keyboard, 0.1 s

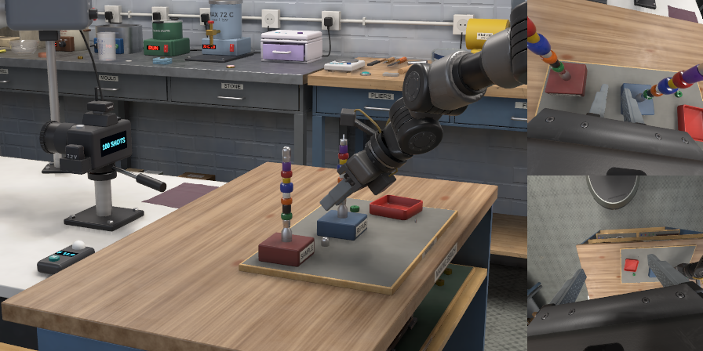R 462 130 1626, 0 100 0, -25 0 -97, 110. L 116 425 1447, -59 71 39, 55 0 83, 26. Camera 517, 0 25 97, 100 1 0

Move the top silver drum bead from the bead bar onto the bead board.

L> d10 r20 w7
